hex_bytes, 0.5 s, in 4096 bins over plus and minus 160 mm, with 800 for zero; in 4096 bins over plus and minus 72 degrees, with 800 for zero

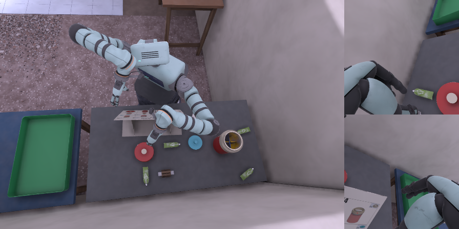R -177 788 354, 0 100 0, -50 0 -86, 81, tips 13 -10 103, 18 89 104, 3 90 105. L -18 860 152, 0 100 0, 50 0 87, 13, tips 12 -21 105, 13 -57 105, 5 -37 62. Base. Camera 1172, 9 94 32, 100 -10 0

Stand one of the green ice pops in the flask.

8137FA7FE8008008000008008008008008008008008008007E9807801800801800D5D8008008008008008008008008007669D7932
